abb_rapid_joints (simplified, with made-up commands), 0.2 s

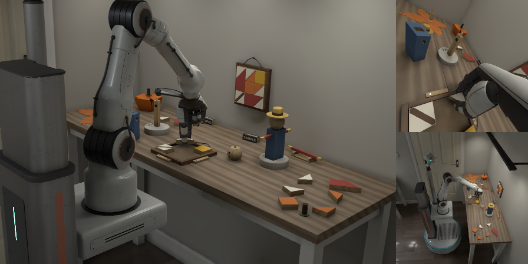R joints -16 11 119 38 26 -71, 570 232 838, 0 0 -100, 73 69 0, 21, tips 22 45 176, 33 86 178, 9 88 178, -15 61 79, -31 59 72. Torso joints 403. Base. Camera -748 -1155 1499, 67 67 -32, 71 -70 3
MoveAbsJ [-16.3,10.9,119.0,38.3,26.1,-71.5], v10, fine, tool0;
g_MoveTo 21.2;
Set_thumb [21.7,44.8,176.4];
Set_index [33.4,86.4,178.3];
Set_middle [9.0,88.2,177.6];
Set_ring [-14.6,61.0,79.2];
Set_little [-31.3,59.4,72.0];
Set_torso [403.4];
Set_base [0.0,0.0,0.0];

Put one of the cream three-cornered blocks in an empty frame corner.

MoveAbsJ [-16.4,11.3,118.8,38.6,25.8,-71.6], v20, fine, tool0;
g_MoveTo 6.5;
Set_thumb [22.7,54.7,174.1];
Set_index [32.4,81.5,176.9];
Set_middle [8.9,83.1,175.7];
Set_ring [-15.0,61.5,78.9];
Set_little [-30.6,59.3,71.9];
